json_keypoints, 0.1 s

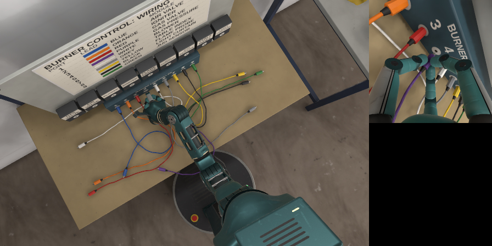R 578 57 55, 77 -2 -64, 29 -88 38, 9, tips 0 -15 152, 7 4 149, -13 8 152. Base. Camera 269 62 1281, 11 -6 -99, -51 -86 0
{"arm": {"points": [485.5, 60.2, 131.4, 573.5, 70.2, 49.2, 582.0, 44.6, 60.3], "thumb": [0.0, -14.8, 151.8], "index": [7.5, 4.3, 148.8], "middle": [-13.2, 7.6, 151.9]}, "base": [0.0, 0.0, 0.000]}

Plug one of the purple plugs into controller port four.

{"arm": {"points": [490.8, 61.2, 130.3, 581.0, 66.6, 50.7, 586.7, 49.0, 58.4], "thumb": [0.0, -9.5, 149.6], "index": [7.6, 4.2, 148.8], "middle": [-8.0, 2.0, 148.8]}, "base": [0.2, 0.0, 0.000]}
